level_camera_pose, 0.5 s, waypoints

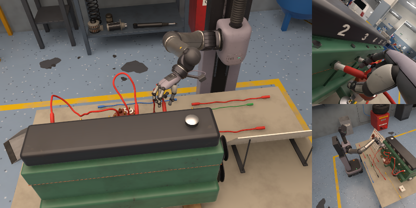R 3 768 740, -19 92 -34, -82 -34 -46, 17, tips 17 17 105, 18 64 106, 5 29 64, -10 61 102. Base. Camera 1102, -3 72 69, 100 4 0
R501692435481592466418466454017t500500500i500500500m500500500r500500500 B500500500

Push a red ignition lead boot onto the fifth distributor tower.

R505683435481592466418466454016t501500500i500497499
